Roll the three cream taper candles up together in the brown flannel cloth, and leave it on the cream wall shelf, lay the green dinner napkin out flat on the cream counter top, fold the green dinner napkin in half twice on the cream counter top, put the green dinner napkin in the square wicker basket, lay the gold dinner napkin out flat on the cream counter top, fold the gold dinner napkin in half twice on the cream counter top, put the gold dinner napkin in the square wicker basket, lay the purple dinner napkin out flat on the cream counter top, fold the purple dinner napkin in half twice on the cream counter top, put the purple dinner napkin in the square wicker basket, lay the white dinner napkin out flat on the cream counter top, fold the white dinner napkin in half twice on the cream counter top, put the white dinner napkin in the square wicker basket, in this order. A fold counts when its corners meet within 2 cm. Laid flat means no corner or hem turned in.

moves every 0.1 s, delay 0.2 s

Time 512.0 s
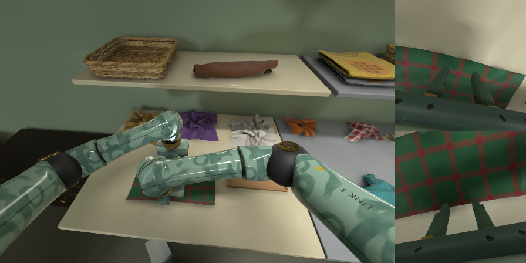C546 R474640306502598517600499494041e543574295 L474641338500600500600500494042e414586299 E506546

R500510500 L499512501
R500509500 L499511501
R500509500 L500509500
R500508500 L500508500
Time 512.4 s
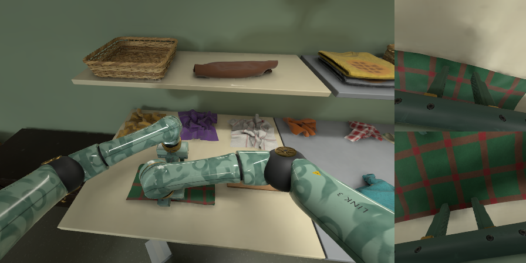C546 R474645307502598517600499494041e543577293 L473646339500600500600500494042e414588298 E506546

R500507500 L500507500
R500505499 L500505500
R500502499
L500501499
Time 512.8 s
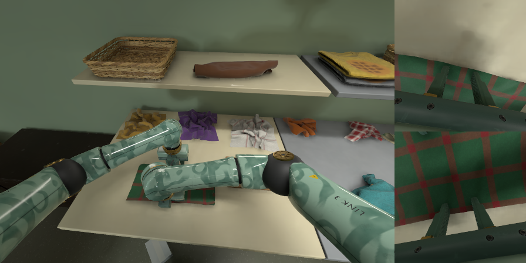C546 R474649307502598517600499494041e542579292 L473650339500600500600500494042e415590297 E506546

R500500500500500500492 L500501499500500500490
L500501499500500500490
hold
R501500500500500500503 L500501500500500500504
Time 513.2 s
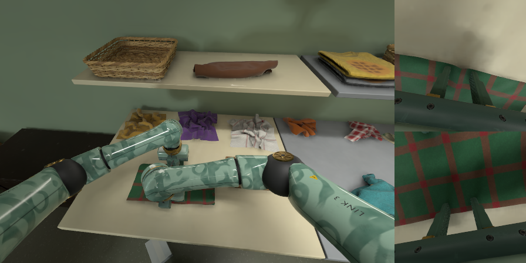C546 R474649307502598518600499494034e542579292 L473650339500600500600500494032e415590297 E506546

hold
hold
R500500500500500500490 L500501499500500500492
R500500500500500500490
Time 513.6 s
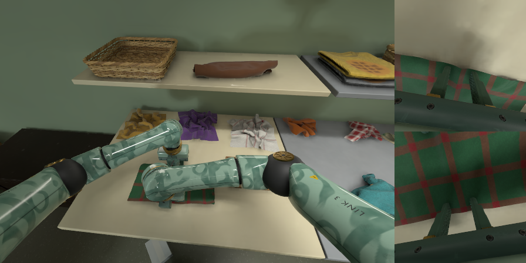C546 R474649307502598518600499494037e542579292 L473650339500600500600500494036e415590297 E506546

R500500500500500500495 L500501500
R500500500500500500504
hold
R500500500500500500492 L500501500500500500496
